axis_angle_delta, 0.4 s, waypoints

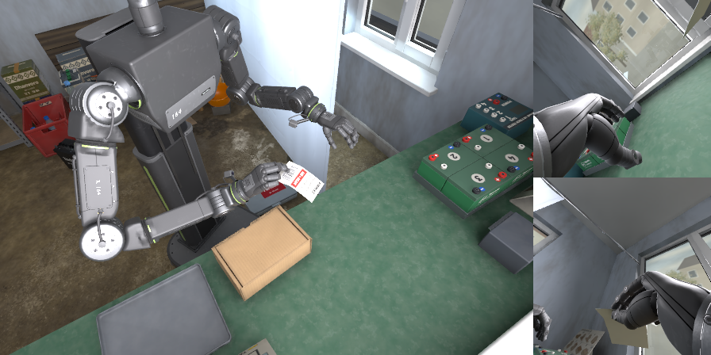R 419 -2 1006, 59 79 -14, 31 -6 95, 0, tips 13 32 104, 20 39 103, 6 43 106, -8 36 47, -18 35 42. L 481 239 924, 57 -8 -82, -81 12 -57, 58, tips 13 -4 104, 17 -75 106, 3 -75 105, -10 -75 102, -23 -77 91. Base. Camera 731 -460 1616, -42 51 -75, 82 56 -8

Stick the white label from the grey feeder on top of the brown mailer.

right position: 0.0 0.0 -0.1; rotation: -0.71 -0.09 -0.69 0.6; thumb: 0.4 1.1 -0.4; index: -0.3 -0.7 -0.3; middle: 0.0 -0.3 -0.1; ring: 0.0 0.0 0.0; little: 0.0 0.0 0.0
left position: 0.0 0.0 0.0; thumb: 0.0 0.0 0.0; index: 0.0 0.0 -0.1; middle: 0.0 0.0 0.0; ring: 0.0 0.0 0.0; little: 0.0 0.0 0.1
base: -1.8 0.7 -10.3
